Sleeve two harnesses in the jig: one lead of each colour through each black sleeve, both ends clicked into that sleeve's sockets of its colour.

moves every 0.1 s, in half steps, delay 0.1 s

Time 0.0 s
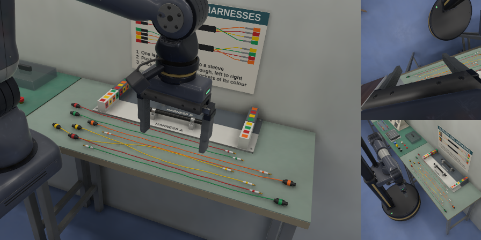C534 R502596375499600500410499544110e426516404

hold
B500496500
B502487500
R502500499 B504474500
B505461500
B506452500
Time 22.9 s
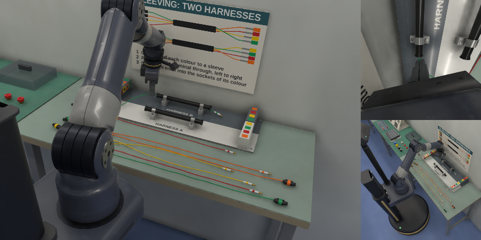C534 R480666539497600507498507400000e467562465

R499498498501500502518
hold
hold
hold
hold
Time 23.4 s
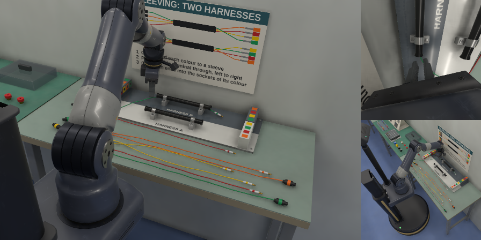C534 R480666539496600507498507400019e467562464

R500490496
R502480493499500498500
R507464485499502498500
R516452475500504500491
R545452466498508501500
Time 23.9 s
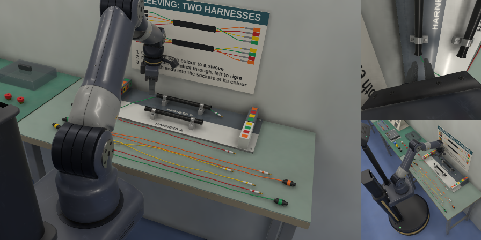C534 R480662538497600506497506400019e467560462

R576462463497512499500
R599476463497514499500
R613486460496516500500
R618498461496518500500
R618504462496518500500
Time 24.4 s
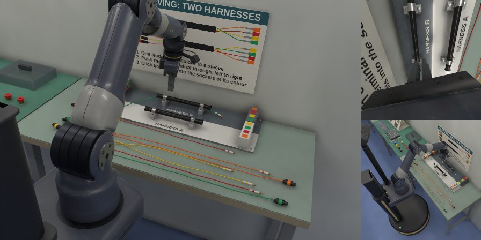C534 R502653528498600504486504401009e476556455

R615508464497516499500
R606510465497516499500
R596510466497514499500
R588512472497514499500
R564510478497510499500
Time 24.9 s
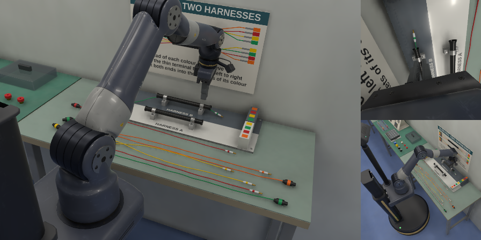C534 R532656519498600502471501404009e491561454

R541506485499506498500
R521502492
R507498497499502498500
hold
hold
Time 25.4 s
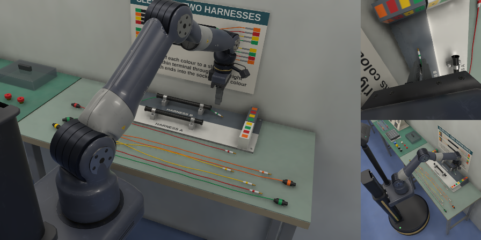C534 R543658516499600500465500406009e496565454

hold
hold
R497498499
R496498500
hold
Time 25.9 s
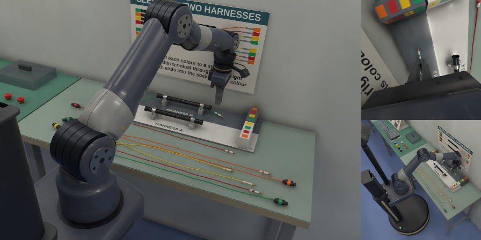C534 R543658516500600500465500406009e496565454

hold
hold
hold
hold
hold
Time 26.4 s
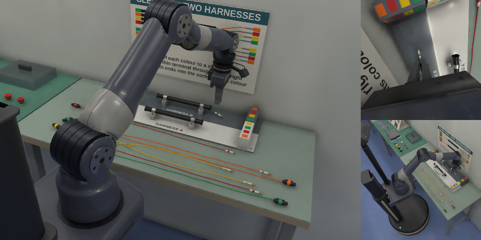C534 R542658516500600500465500406009e496565454

hold
hold
hold
hold
hold
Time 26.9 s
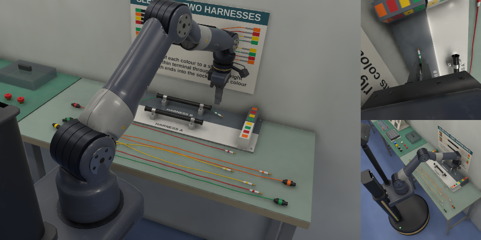C534 R542658516500600500465500406009e496565454

hold
hold
hold
hold
R501502497505500507500
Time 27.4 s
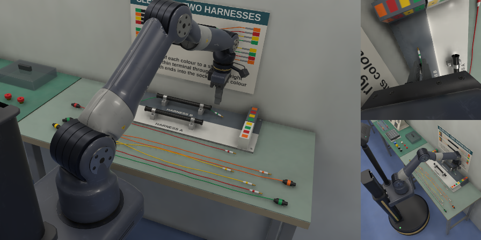C534 R542658516500600500465500406009e496565454

R502508499510502515500
R504518499514502527500
R506526500520504535500
R506534500517504530500
R504540499512502521500
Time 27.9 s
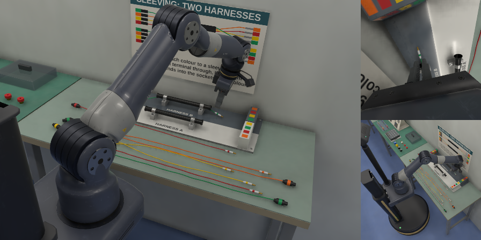C534 R543662517481598511463503407009e503569452

R500538500507500512500
R499532498
R499522498
R499512498
R499504498
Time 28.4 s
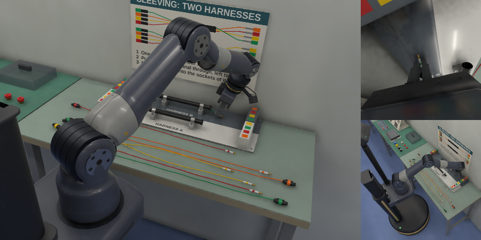C534 R543671517471594516462504408009e508576453

R497500499500500500491
hold
hold
hold
hold
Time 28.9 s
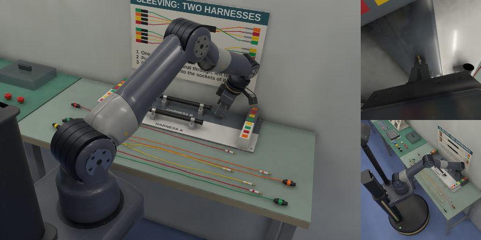C534 R543672517471594516462504408006e508576453

hold
hold
R505492496
R511484494
R518468491
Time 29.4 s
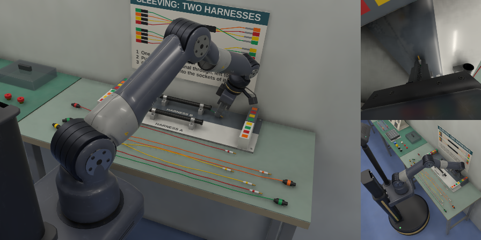C534 R544671516471594516462504408005e508576453

R521458488
R525454480495500493500
R526462471492498484500
R530480455485496471500
R536502442478496463500
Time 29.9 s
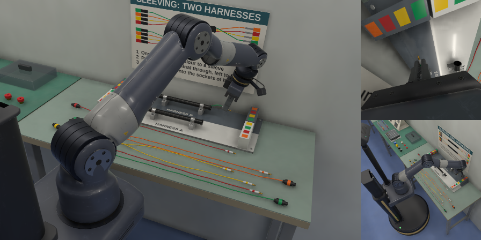C534 R550662512476596513463504407005e508572450

R532520450480496469500
R527530464487498477500
R520526480
R512518491499500496500
hold
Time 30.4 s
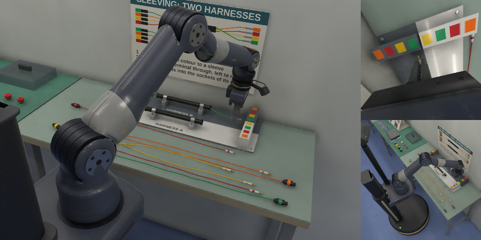C534 R558666501499600500465499406005e505568449

R499500498
hold
R499498498
hold
R504498499
R507498497499500498500
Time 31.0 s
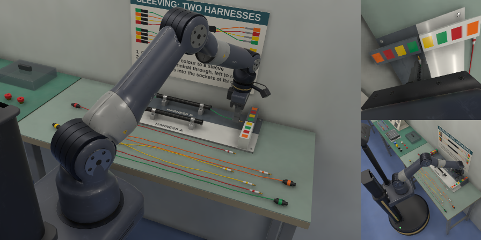C534 R559667501499600500465499406005e506569449

R509498495
R509498495499498498500
R509498495
R509498495500500500500
R511498494
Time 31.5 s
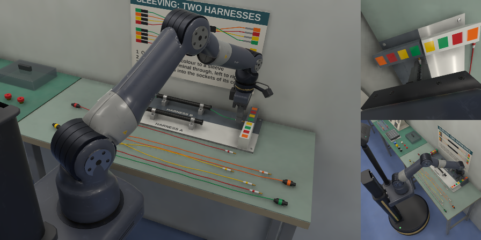C534 R561667501501600499466499406005e507569449

R512498493
R512498493
R515500494
R519500493
R521500492
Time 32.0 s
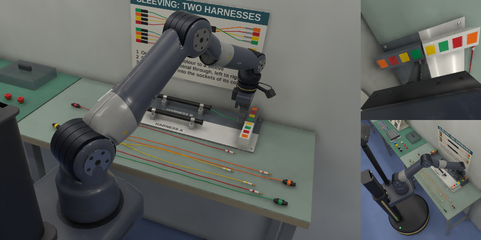C534 R563667500499600499466499406005e508571448

R519498493
R521500492
R501500497499500498500
hold
hold
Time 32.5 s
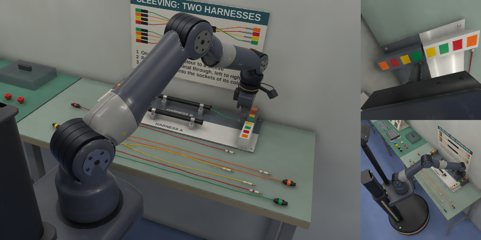C534 R564667500498600499466499406005e509571448

R503500497
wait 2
R501498497
R499498498500500500510
R497498499500500500506
hold
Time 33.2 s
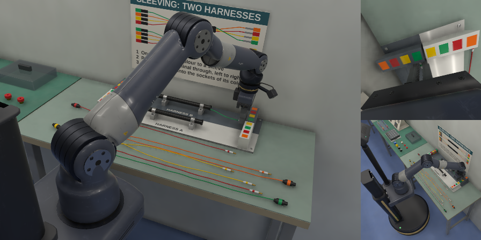C534 R564667500499600499466498406015e509571448

hold
R499496498
R499488498
R496478500500502500500
R483464500500508500500
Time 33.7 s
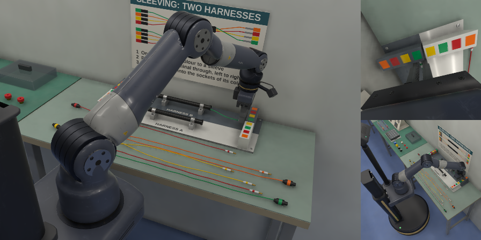C534 R563666500499600499466498406011e508571448

R464456501500516500514
R439452501500528500500
R414456504500540500500
R393466506502550499500
R383482507500554500500
